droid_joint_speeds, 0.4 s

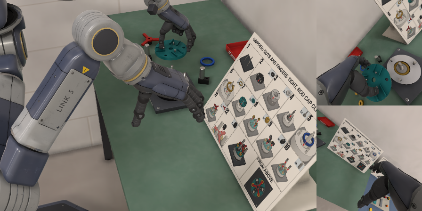R joints 90 71 -50 118 77 -98 15, 375 -379 327, 0 0 -100, 100 0 0, 96, tips 15 -12 123, 21 106 124, 4 106 125, -13 107 122, -28 104 102. L joints 43 60 -76 84 48 -70 21, 573 174 124, -10 2 -99, -96 27 10, 73, tips 16 -4 125, 24 -93 126, 6 -92 125, -10 -42 56, -22 -42 51. Torso joints 658. Base. Camera 199 -974 865, 20 74 -64, 96 -28 -2

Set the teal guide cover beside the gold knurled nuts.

[0.00, 0.00, 0.00, 0.00, 0.00, 0.00, 0.00, 0.00, 0.000, 0.000, 0.000, 0.000, 0.000, 0.000, 0.000, 0.000, 0.000, 0.000, 0.000, 0.000, 0.000, 0.000, 0.000, 0.21, -0.03, 0.04, -0.56, 0.50, 0.33, -1.13, 0.39, 0.000, 0.000, 0.000, 0.000, 0.000, 0.000, 0.000, 0.000, 0.000, 0.000, 0.000, 0.000, 0.000, 0.000, 0.000, -0.001, 0.000, 0.000, 0.000]
